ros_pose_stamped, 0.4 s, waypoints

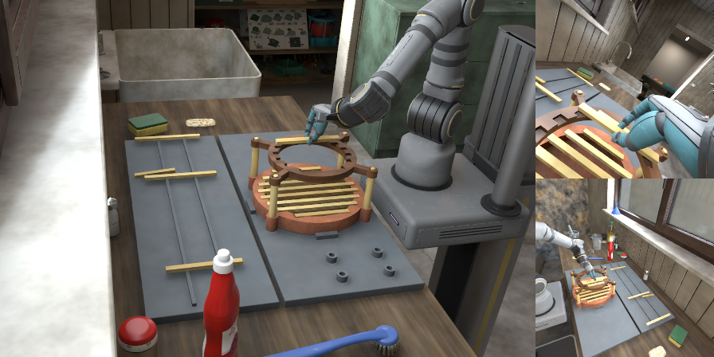R 358 -11 169, 28 -24 -93, -1 -97 24, 1, tips 13 29 104, 13 49 105, 4 36 56. Base. Camera 793 1138 779, -25 -82 -51, -97 25 6
pose: {position: {x: 0.3575, y: -0.0113, z: 0.1688}, orientation: {x: 0.983, y: 0.011, z: 0.140, w: 0.122}}
gripper: {position: 0.0009}
thumb: {thumb_x: 0.0132, thumb_y: 0.0290, thumb_z: 0.1044}
index: {index_x: 0.0133, index_y: 0.0495, index_z: 0.1055}
middle: {middle_x: 0.0044, middle_y: 0.0356, middle_z: 0.0561}
base: {forward: 0.0000, left: 0.0000, turn_left: 0.000}

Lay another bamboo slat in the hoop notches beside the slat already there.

pose: {position: {x: 0.3575, y: -0.0114, z: 0.1648}, orientation: {x: 0.983, y: 0.009, z: 0.140, w: 0.122}}
gripper: {position: 0.0003}
thumb: {thumb_x: 0.0135, thumb_y: 0.0352, thumb_z: 0.1025}
index: {index_x: 0.0142, index_y: 0.0432, index_z: 0.1036}
middle: {middle_x: 0.0041, middle_y: 0.0352, middle_z: 0.0559}
base: {forward: -0.0001, left: 0.0000, turn_left: 0.000}
